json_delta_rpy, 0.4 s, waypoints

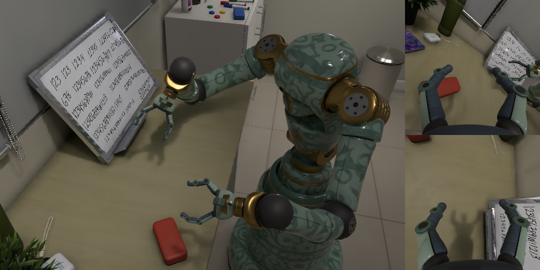R 504 -118 140, 64 14 -75, 65 -61 45, 71, tips 0 -41 96, 0 40 97. L 545 151 162, 64 -75 -16, -58 -61 54, 52, tips 0 32 96, 0 -31 97. Camera 766 566 711, -40 -66 -63, -86 52 1

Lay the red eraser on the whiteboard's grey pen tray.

{"right": {"position": {"x": 33.2, "y": 96.7, "z": -3.5}, "rotation": {"roll": 8.0, "pitch": 4.1, "yaw": 10.5}, "grip": 0.84, "thumb": {"thumb_x": 0.0, "thumb_y": 0.6, "thumb_z": -0.1}, "index": {"index_x": 0.0, "index_y": 0.4, "index_z": 0.3}}, "left": {"position": {"x": -26.8, "y": 79.1, "z": 9.5}, "rotation": {"roll": 0.3, "pitch": -0.2, "yaw": 7.5}, "thumb": {"thumb_x": 0.0, "thumb_y": 0.1, "thumb_z": 0.0}, "index": {"index_x": 0.0, "index_y": -0.7, "index_z": -0.3}}}
